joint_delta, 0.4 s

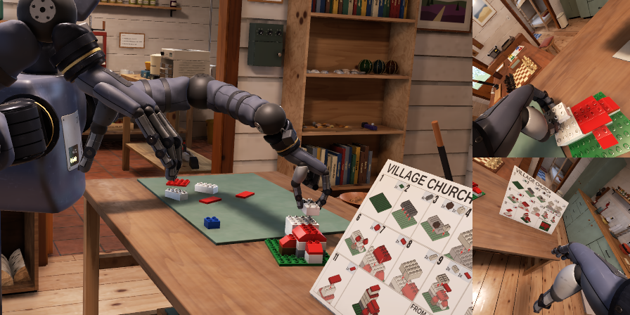R joints 103 104 -58 112 -81 96 -170, 330 -501 1108, 0 0 -100, 100 0 0, 96, tips 15 -12 123, 21 106 124, 4 106 125, -13 107 122, -28 104 102. L joints 98 31 -100 91 60 -74 78, 643 126 906, 0 -1 -100, -98 -21 0, 25, tips 14 -26 124, 22 -66 125, 4 -66 125, -10 -43 56, -22 -41 51. Torso joints 594. Base. Camera 485 -1348 1295, -1 98 -19, 100 2 5

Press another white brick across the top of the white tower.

L482505498499487523494485t505458480i498523491m501520491r500500500l501501501 B500500500
